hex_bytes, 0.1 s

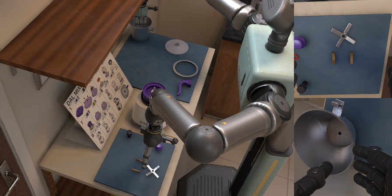R 11 1115 1629, -2 95 32, 7 32 -94, 28, tips 0 -24 145, 23 22 146, 0 22 147, -23 22 147. L 73 1127 738, 0 100 0, -43 0 -90, 126, tips 0 74 146, 23 -74 147, 0 -73 146, -23 -74 147. Base. Camera 1291, 3 74 67, 100 -5 0

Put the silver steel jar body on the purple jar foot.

80B81182B800800800D1C80081E7FD8007DF8008007E18008007DE7FF800800800800800800000800800800800800800800800800800800800800800800
